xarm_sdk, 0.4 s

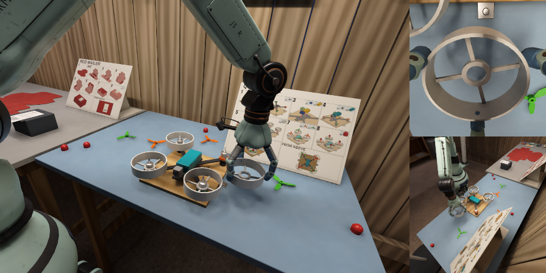R 347 -372 93, 1 0 -100, 85 -53 1, 99, tips 0 -59 147, 49 28 147, -49 28 147. Base. Camera -109 -419 406, 83 33 -45, 40 -92 7
arm.set_servo_cartesian([346.8, -371.8, 92.8, 179.5, 0.0, 58.1])
arm.set_gripper_position(591)
arm.move_thumb(0.0, -59.5, 146.7)
arm.move_index(48.9, 28.1, 146.5)
arm.move_middle(-48.8, 28.0, 146.5)
base.move(0.0, 0.0, 0.0)

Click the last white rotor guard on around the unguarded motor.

arm.set_servo_cartesian([410.6, -314.3, 122.8, 179.8, 0.1, 51.5])
arm.set_gripper_position(501)
arm.move_thumb(0.0, -42.4, 146.0)
arm.move_index(26.9, 15.0, 144.5)
arm.move_middle(-26.4, 15.6, 143.7)
base.move(-0.1, -0.2, 0.0)
